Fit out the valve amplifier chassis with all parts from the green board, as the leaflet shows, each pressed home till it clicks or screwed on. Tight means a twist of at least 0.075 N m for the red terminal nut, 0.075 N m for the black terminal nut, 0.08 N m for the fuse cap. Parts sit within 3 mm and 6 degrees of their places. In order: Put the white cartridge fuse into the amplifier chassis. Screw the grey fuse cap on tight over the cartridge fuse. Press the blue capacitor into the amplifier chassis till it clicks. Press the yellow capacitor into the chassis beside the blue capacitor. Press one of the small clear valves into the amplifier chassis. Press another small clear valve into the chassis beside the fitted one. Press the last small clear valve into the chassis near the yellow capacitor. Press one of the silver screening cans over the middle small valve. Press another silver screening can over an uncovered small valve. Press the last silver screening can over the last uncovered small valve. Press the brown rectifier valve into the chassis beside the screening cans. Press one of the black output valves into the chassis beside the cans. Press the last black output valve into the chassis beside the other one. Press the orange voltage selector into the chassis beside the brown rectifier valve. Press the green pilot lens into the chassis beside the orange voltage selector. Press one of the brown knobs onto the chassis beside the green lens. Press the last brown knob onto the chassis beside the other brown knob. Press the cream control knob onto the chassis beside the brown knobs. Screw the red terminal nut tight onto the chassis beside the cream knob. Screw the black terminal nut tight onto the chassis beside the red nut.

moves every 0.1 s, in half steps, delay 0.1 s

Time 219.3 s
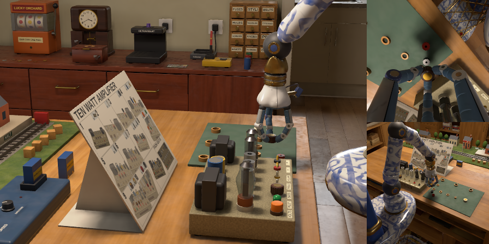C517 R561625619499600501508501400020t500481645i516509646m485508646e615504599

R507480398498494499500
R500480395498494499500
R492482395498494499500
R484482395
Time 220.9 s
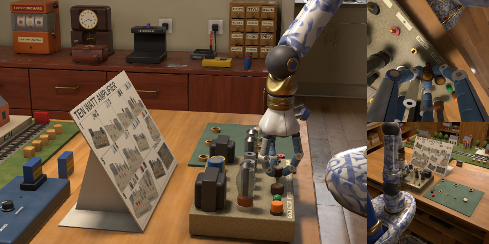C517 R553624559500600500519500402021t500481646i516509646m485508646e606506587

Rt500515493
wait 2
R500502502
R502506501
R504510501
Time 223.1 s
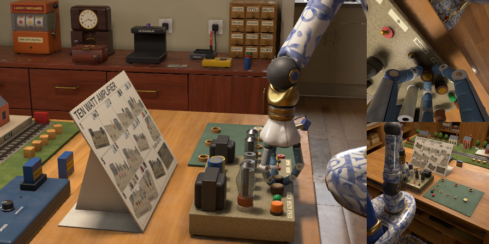C517 R554631559500600500519500402020t500481645i516508645m485508645e602508587

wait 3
Rt500517492i478489487m522487486
R500498500t500514494i481490490m519489489
Rt500512495i483492491m517490490
Rt500509496i487494494m513493493
Rt500506498i492496496m508495496
R498500500t500505498i493497497m507496496
Rt500503499i495497498m506497498
Rt500501499i498499499m502499499
R500498500t500500499i499500500m499500500
R500496500t500499500i501500500m499500500
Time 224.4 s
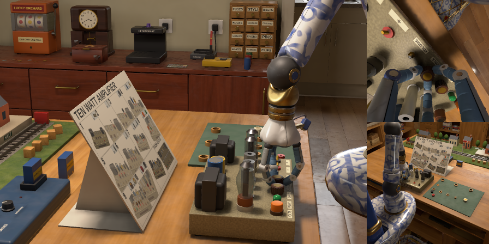C517 R554630559500600500519500402024t500479645i517510646m483509646e602508587

R500492500t500499500i501500500m499501500
R502474510t500498500i502501500m498501500
R505458523i501501499
R513460555500502500500t500498500i502502499m498501499
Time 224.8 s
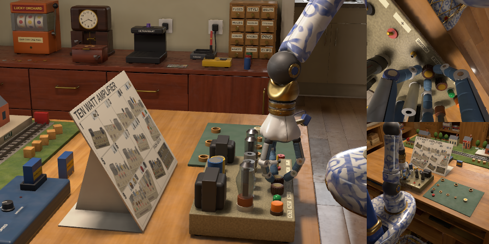C517 R554626561500600500519500402028t500477646i519510646m481511647e605507587

R519476582500506500500t500498500i503502500m496502499
R521490598500508498500t500498501i503502501m496502500
R523500601501506498500t500498501m497502501
R523506601502506500500t500498501i502501501
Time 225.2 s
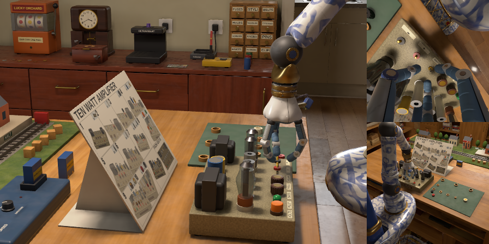C517 R559622581500600499514499401035t500474646i522512646m477512646e618503590

R521508600502506500500
R520508602502506500500
R518506603502506500500
R518506603502506500500
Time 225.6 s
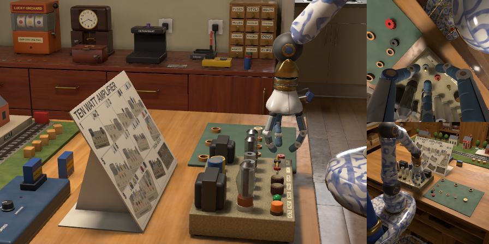C517 R563624603500600499510499400037t500473647i523513647m476513647e620503593

R514508604502506500500
R510508604504506499500
R508506605504506499500
R504506604502506500500
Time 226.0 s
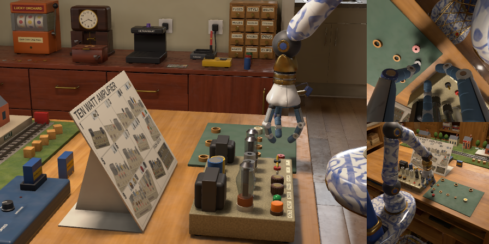C517 R566625625500600499505499400037t500473647i523513647m476513647e617504600

R499508603502506500500
R495508604502506500500
R494506606502506500500
R491506605502506500500
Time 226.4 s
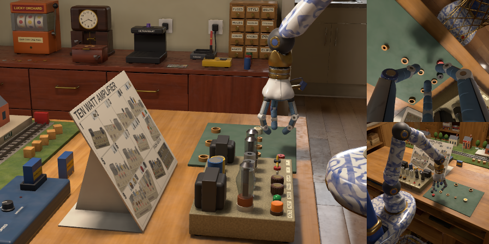C517 R566626648500600499501499400037t500473647i523513647m476513647e611507610

R487508604502506500500
R485508602502506500500
R485508602502506500500
R485508604504506501500
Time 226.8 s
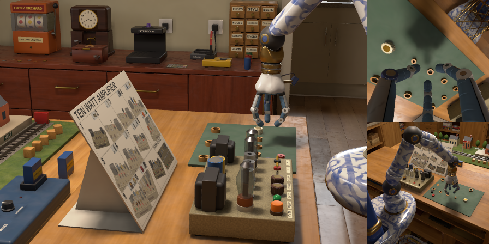C517 R563628670500600499497499400037t500473647i523513647m476513647e605514623

R485510602502506501500
R485514594502506500500
R488522581502506500500
R491524551
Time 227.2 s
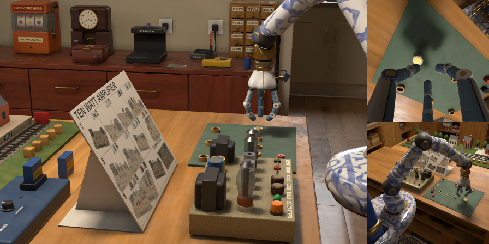C517 R560631690501600499492499400037t500473647i523513647m476513647e600523635

R495522524
R496514507
R497508505
hold
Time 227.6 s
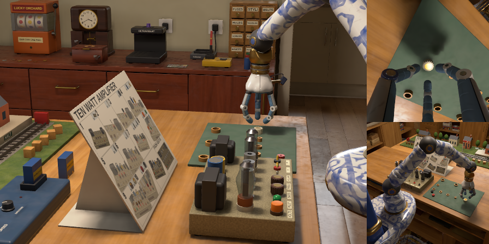C517 R560634693500600499492500400037t500473647i523513647m476513647e598526638

hold
hold
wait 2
R501520498
R503538495
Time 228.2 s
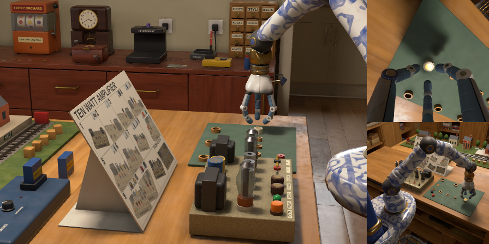C517 R560635693500600500492500400037t500473647i523513647m476513647e598526638

R503538497
R502528500t500503500i497499500m503499500
R500516500t500505500i495498500m505498500
R500508500t500505500
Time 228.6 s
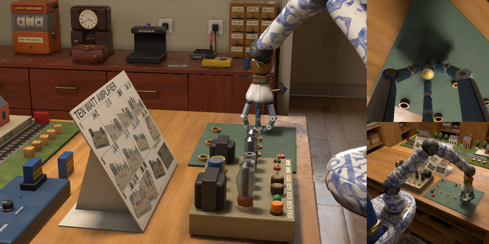C517 R560643693500600500492500400033t500476647i521512647m479512647e597529641

Rt500505500i495497500m505497500
Rt500505500i496497500m505497500
Rt500505500i495497500m505497500
Rt500502499i498498499m502499499
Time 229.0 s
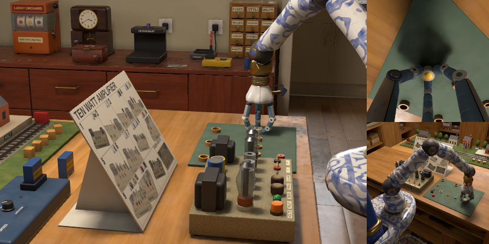C517 R560643693500600500492500400024t500480647i518511648m483510648e597529641

Rt500510495i487492493m512493493
Rt500518490i477486485m523487485
Rt500524487i471483479m528484480
Rt500523487
